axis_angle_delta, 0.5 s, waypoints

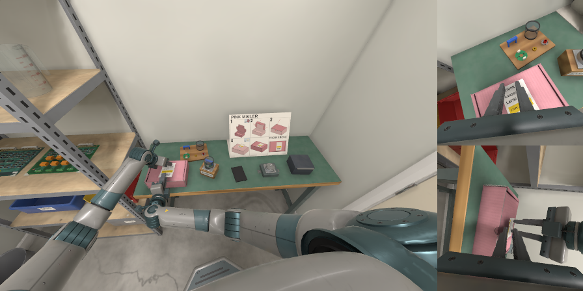R 645 132 920, 93 -12 -34, 34 -4 94, 14. L 745 109 910, 43 -27 -86, -53 -85 0, 29. Base. Head -18 46. Camera 131 -23 1636, 66 -21 -72, -31 -95 0

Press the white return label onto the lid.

right position: -5.1 0.2 -1.4
left position: 0.1 0.0 -0.3; rotation: -0.33 0.94 0.02 0.2; gripper: 2.9
base: 0.0 0.0 0.0
